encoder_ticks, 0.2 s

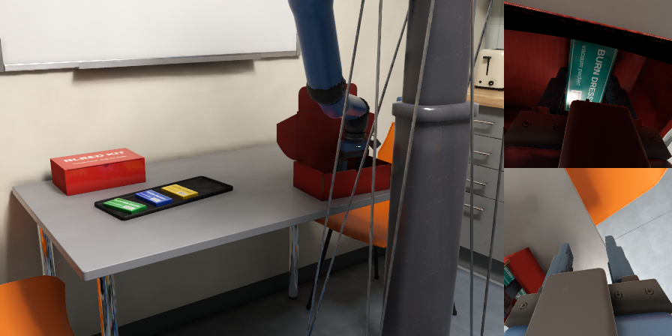R joints 30 2 102 5 -90 -21, 453 -411 876, 26 -4 -97, -16 -99 0, 50. L joints -51 22 55 -3 -75 54, 395 -150 761, 7 1 -100, 5 -100 0, 57. Torso joints 746. Base. Camera -1013 835 1265, 88 -40 -27, -41 -91 0
2395,2070,3212,2109,1024,1813,50,1471,2304,2672,2011,1192,2664,57,746,0,0,2048

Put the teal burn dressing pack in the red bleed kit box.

2395,2070,3212,2109,1023,1813,50,1473,2307,2648,2014,1221,2663,68,746,0,0,2048
